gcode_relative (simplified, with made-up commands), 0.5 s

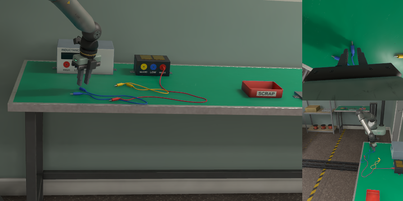R 528 47 40, -13 16 -98, 79 62 0, 26. Base. Camera 511 -1925 666, 14 93 -33, 99 -13 7

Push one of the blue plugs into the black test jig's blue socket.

G91 G1 X1.1 Y-0.7 Z-25.2
